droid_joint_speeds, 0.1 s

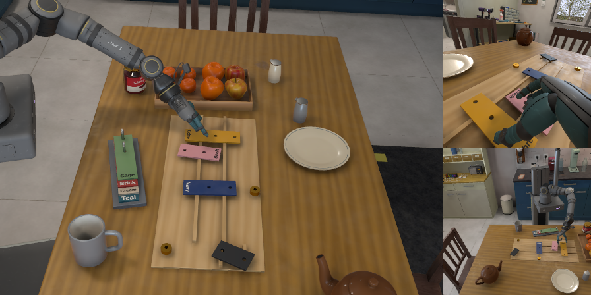R joints -55 86 -64 85 37 23 110, 627 -8 67, 61 2 -80, 2 -100 -1, 44, tips 13 1 105, 12 77 105, 5 37 62. Torso joints 562. Base. Camera 308 -1205 1027, 23 73 -64, 96 -26 5

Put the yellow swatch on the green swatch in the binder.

[0.34, 0.27, -0.26, -0.91, -0.10, 0.91, 0.67, 0.46, 0.000, 0.000, 0.000, 0.000, 0.000, 0.000, 0.000, 0.000, 0.000, 0.000, 0.000, 0.000, 0.00]
